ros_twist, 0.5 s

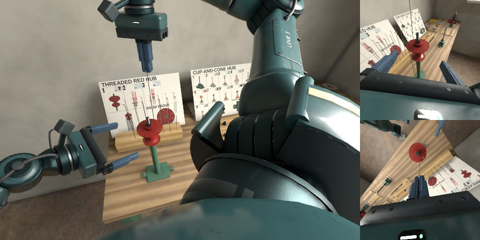R 380 -351 479, -1 3 -100, 95 33 0, 1. L 373 -209 314, -17 -92 -34, -94 25 -21, 110. Base. Head -55 43. Camera 77 -68 659, 42 -60 -68, -82 -57 0

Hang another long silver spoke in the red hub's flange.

right_twist: {linear: {x: -0.003, y: 0.004, z: -0.230}, angular: {x: 0.00, y: 0.00, z: 0.00}}
right_gripper: {position: 0.000}
left_twist: {linear: {x: 0.000, y: 0.000, z: 0.000}, angular: {x: 0.00, y: 0.00, z: 0.00}}
left_gripper: {position: 0.110}
cmd_vel: {linear: {x: 0.000, y: 0.000}, angular: {z: 0.000}}
head: {pan: 0.00, tilt: 0.00}
